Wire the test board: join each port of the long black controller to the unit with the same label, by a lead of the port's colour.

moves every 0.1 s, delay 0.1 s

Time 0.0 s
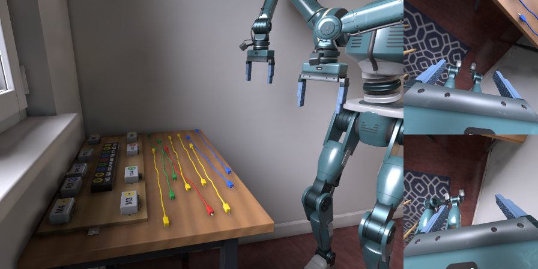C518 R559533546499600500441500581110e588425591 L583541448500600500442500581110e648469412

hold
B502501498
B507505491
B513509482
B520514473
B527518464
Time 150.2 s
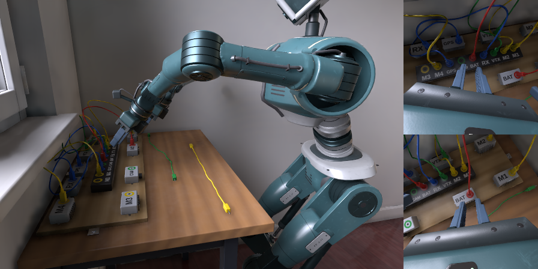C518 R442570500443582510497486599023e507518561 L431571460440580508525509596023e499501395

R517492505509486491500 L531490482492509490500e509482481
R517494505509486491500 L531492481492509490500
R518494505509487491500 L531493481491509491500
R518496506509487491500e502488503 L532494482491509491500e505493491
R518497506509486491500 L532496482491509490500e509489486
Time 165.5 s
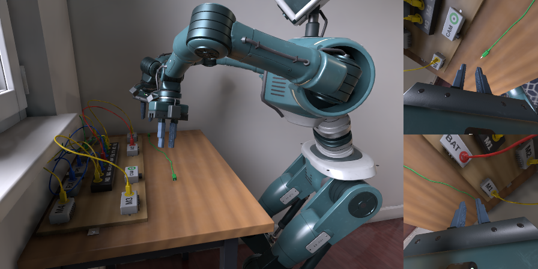C518 R441567523482595526405476520023e506506558 L472571444494596471584520550023e501493394

R492517540510490494500 L504513514492509491500
R492518540511490494500 L504513514492509492500e493509531
R492518538511490495500 L504513513492509492500
R493518535510490495500 L504514511492509492500
R494518528510490494500 L503515509492509492500
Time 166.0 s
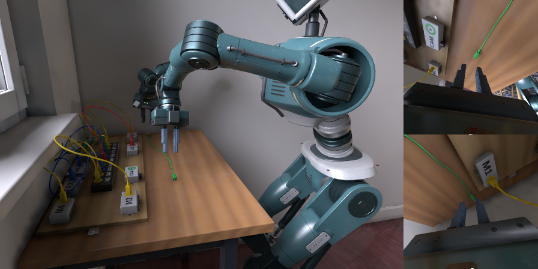C518 R437577544486590540401485498023e506511560 L475578451503590457594512533023e498499410

R496518519511489494500 L502517506492509492500
R497519510511489495500 L501518504492509492500
R499520504510490495500 L500519501492509492500
R500517501509492495500 L500516500494508493500
R500509499505495498500 L500509500
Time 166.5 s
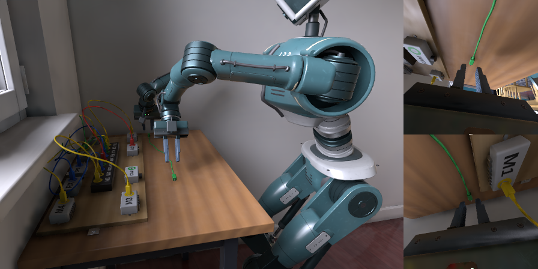C518 R435588550486582555403499477023e504516555 L475588453508582443599501515023e497509422

L500503500499501499500
L500500500
hold
R499501501502500500500 L500501498498500500500
R499503505506501501500e497499492 L502504495494499499500
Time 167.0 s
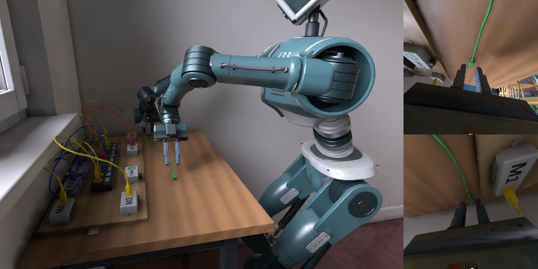C518 R435588550485581556403499476023e504517554 L475588453508581442599501515023e497510423

R499506508510501502500 L503507492491499498500
R498507509511500502500 L503508490489499498500
R499508508511500502500 L503508491488499498500e503513516
R499508508512501502500 L503509492488498498500
R500509507510501502500 L502509494491498498500
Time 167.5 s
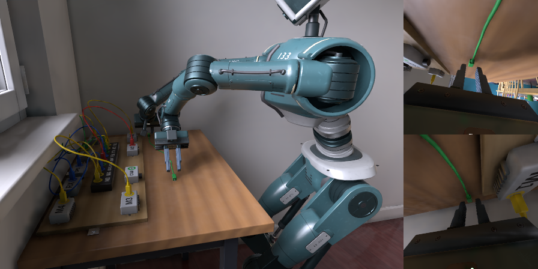C518 R434592555484566573402500478023e501520548 L477593448513566426598500518023e499517430

R499509505 L501510495495500499500
R500508504 L501509496
R500505502 L501505498
hold
hold
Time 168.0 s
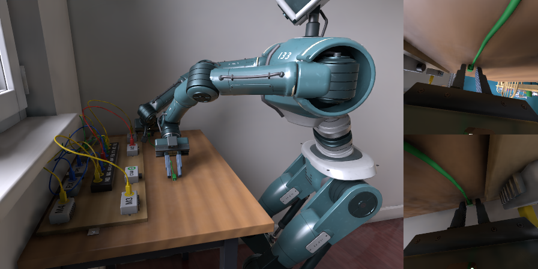C518 R434594556483565574402500478023e501523546 L477596447513564424598500517023e499521432

R500502501500500500477 L500501499500500500477
hold
hold
R500502500500500499500
L499501500
hold
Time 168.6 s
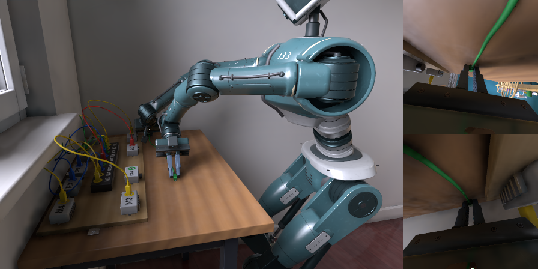C518 R434594556483564575402500478011e501523546 L477596447513564424598500517011e499520432

hold
hold
R500489497 L499488503
R501476493499501500500 L498475507501499501500e499480500
R502467490494504504500 L498468508506497504500
R503467487489509506500 L498470506510495506500
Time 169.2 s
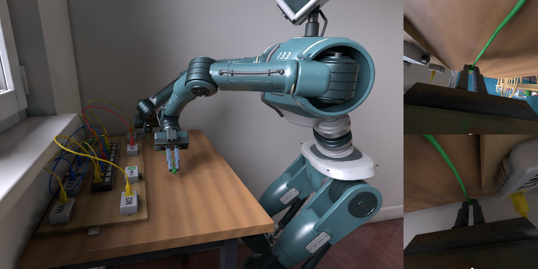C518 R435586554483567573402497480011e501517548 L477587449513567427598502519011e499513430

R504467481486511507500 L496474503512494508500
R505468476486511507500 L495477502513494508500
R507468472486511508500e504480507 L495479501513494508500
R507468469486511508500e504481505 L494480499513494508500
R507470467486511507500e503484502 L494481499513494508500
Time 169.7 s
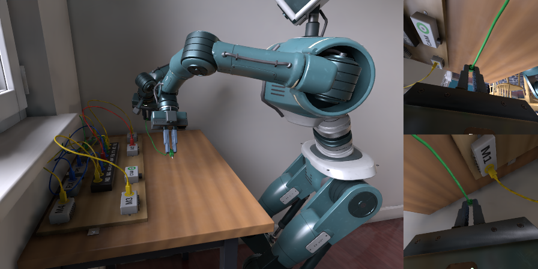C518 R438568540486582556402480503011e504506553 L474574450508584446594511531011e498500416

R507473466486511507500e502486500 L494481499513495508500e505479473
R506480464486511507500e501490498 L494481499512495508500
R505486461486511507500 L494480499512494508500
R504493457486510508500 L493481499513494508500
R504497455486510508500 L492482498513494508500
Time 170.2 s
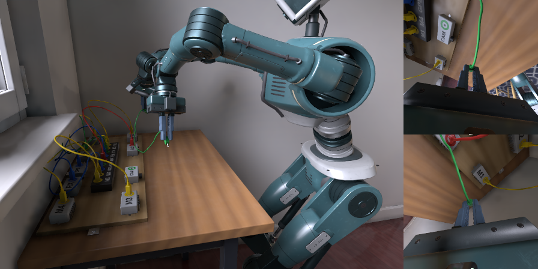C518 R441558520483592536409471529011e504502552 L471564449499595469588515544011e501490401

R504499455486511507500 L491485498512494508500
R504500455486511507500e496501489 L489488498512494508500
R502501454486511508500 L487492498513495508500
R499501455486511508500 L484495497513495509500
R495503456486510508500 L481498496513494509500
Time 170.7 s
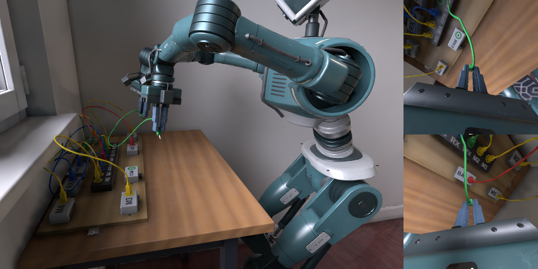C518 R442558493473595514423470557011e502504546 L463558448485599494580516558011e505489387

R489504459486511508500 L480501497512494508500
R484506460486511507500 L481503497512495508500e505506482
R479506461486511508500 L482505497513494508500e506507481
R477507462486511508500 L482508496513494509500
R476507463486510508500e497509477 L483511497512494509500
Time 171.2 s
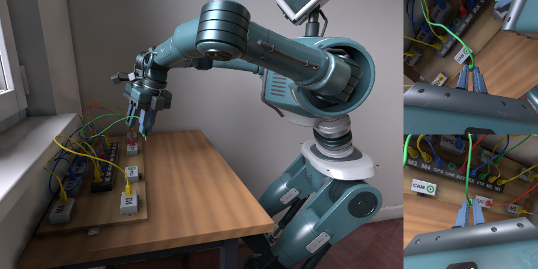C518 R433561473462592498439477576011e499510534 L454560447471595513571512569011e508493376

R476509464486510508500 L485513498512494508500
R477510467486511508500 L486515498513495508500
R480513473486511508500 L487517499513495509500
R482515479486511509500 L489519500512494509500
R486519486487511509500 L492521502512494509500
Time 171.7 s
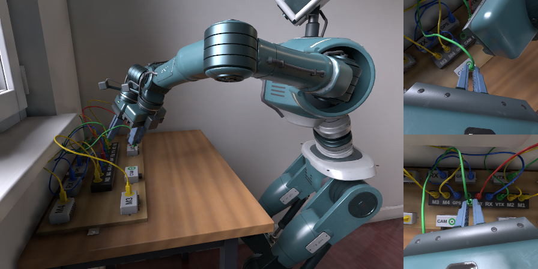C518 R421567457447583483458492591011e498517524 L447568447455584530562505578011e510502368

R490522492488510508500 L493523502512495508500
R492524496492506505500 L494525503508497505500e499517498
R494523498 L495523503e495513505
R497515499 L497514503
hold
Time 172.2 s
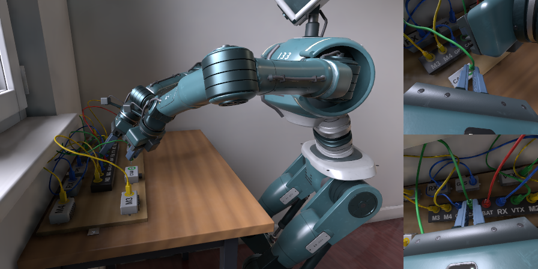C518 R417578454439577479467500594011e498525522 L444579448447576537558500582011e509511367

L500500500
hold
hold
hold
hold
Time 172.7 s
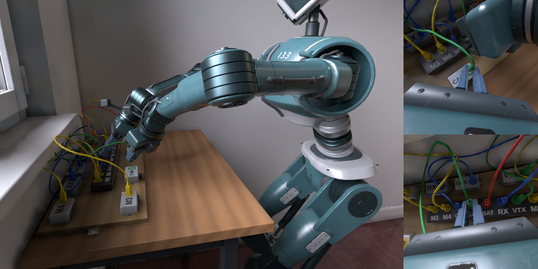C518 R417578454439577479467500594011e498525522 L444579448447576537558500582011e509511367

hold
hold
R499501500 L500501500
R499503500 L501503499
R500504500 L501505499
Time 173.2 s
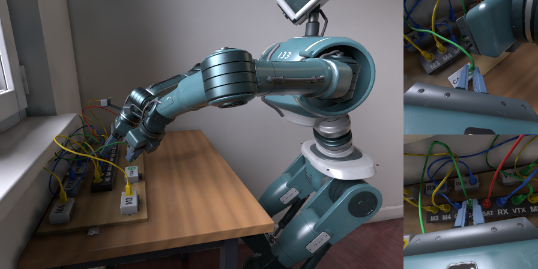C518 R417578454439577479467500595011e498525522 L444580448447576537558500582011e509511367

R500505500 L501505499
R500505500 L500505500
R500505500 L500505500
R500505500 L500505500
R500506500 L500507499
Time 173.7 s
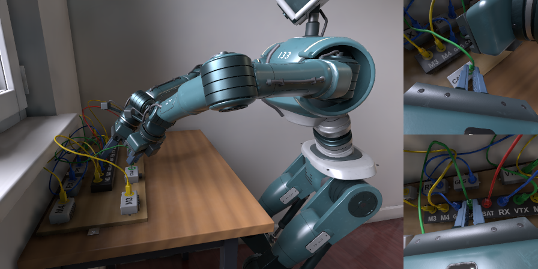C518 R417581454439576479467500594011e499527522 L444582448447576537558500582011e509513367

R500507501 L501508499
R501509501 L501508499499500499500
R501509501 L501508499
R501510501501500498500 L502510498498500498500
R501512502501500497500 L502512498498500497500
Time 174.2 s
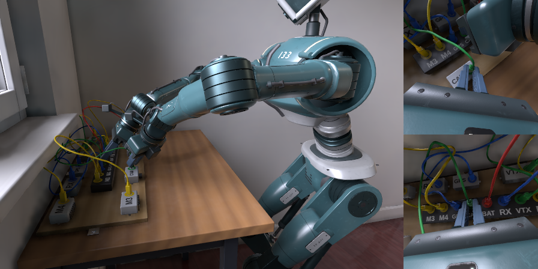C518 R417582454438576478467500594011e499528522 L444584448447576537558501581011e509514367

R502513502501501497500 L503514497498499496500
R502515502502501496500 L503515497498499496500
R502515502 L504515497
R503516503502500496500 L504518496497500495500
R503518503502500495500 L505520496
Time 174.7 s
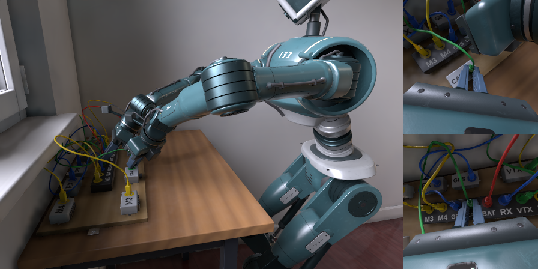C518 R417583454439576479467500594011e499529521 L444585448447576537558500582011e509515368

R503521503 L505523495496499494500
R503523504503501494500 L506525495
R498503500500500499500 L498503500500500500500
hold
hold
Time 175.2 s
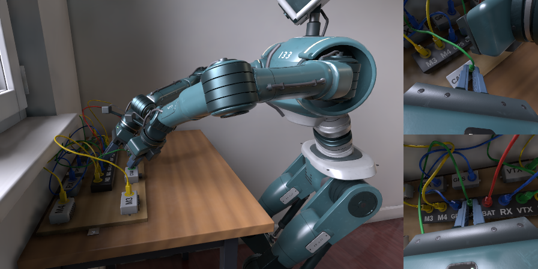C518 R417583454439576479467500594011e499529521 L444585448447576537558500582011e509516367

hold
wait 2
R498501500 L498500500
R498498500 L498498500
L498498500500500500500
hold
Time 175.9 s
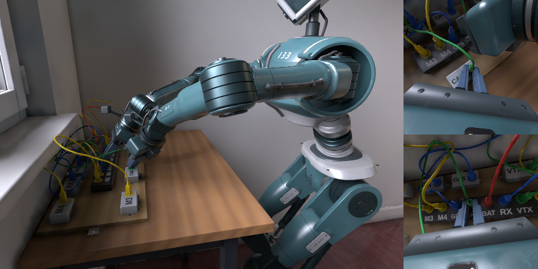C518 R417583454440577479467500594011e499529521 L444585448448577537558500582011e509515368

hold
hold
R500500500500500500500 L500500500500500500500
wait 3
R500500500500500500512 L500500500500500500512
hold
hold
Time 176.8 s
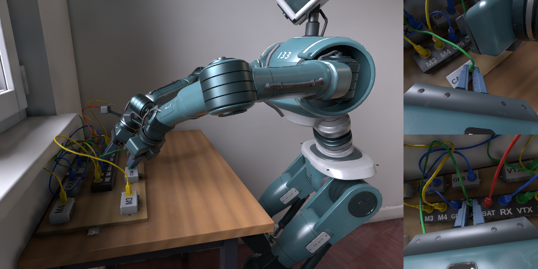C518 R417583454440577479467500594016e499529521 L444585448448577537558500582015e509515368

hold
R502495501500500501500 L502495498500500501500
R508483503 L508483494
R515472506 L513473491
R518468507 L515469490
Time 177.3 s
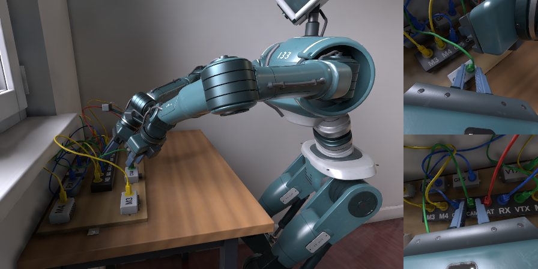C518 R419579455439577479467500594023e498525527 L446580446447576537558500582023e512512364

R520469508 L514470491
R521469508e501480523 L513471494e513483487
R522469510e502479523 L513471496e511483491
R524470511500500500500e503481523 L513471498e510486492
R527471511500500500537 L513472499501500500537e510487493
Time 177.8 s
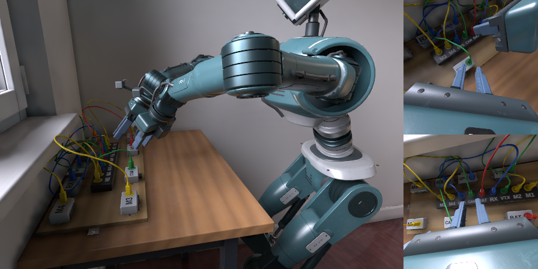C518 R431562460439576479467500594023e499515539 L454564442447576537558501582023e519504357

R530475512 L515474499
R532479514 L518476498
R534481515 L520478498
R535482515 L521479498
R534481515e509486520 L521477498
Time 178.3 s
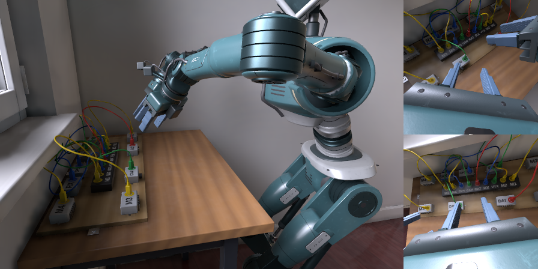C518 R449550467439576479467500594056e503508552 L463551441447576538558500581057e525499352

R533479515e510483519 L521476499
R532477514 L519475499
R526480511 L515479499
R514489506 L508489499
hold
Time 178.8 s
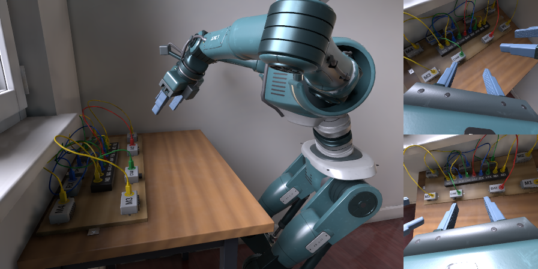C518 R465539474439576479467500594060e508502560 L473538440447576537558500582060e530495350

hold
hold
L500500500
hold
hold
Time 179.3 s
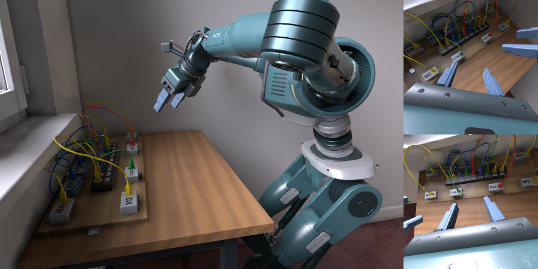C518 R465539474439577479467500594060e508502560 L473538440447576537558500581060e530495350

hold
hold
hold
hold
hold
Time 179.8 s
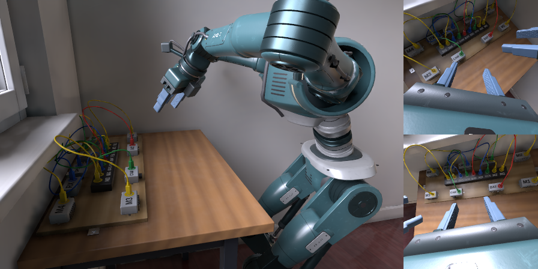C518 R465539474439577479467500594060e508502560 L473538440447576537558500581060e530495350

done
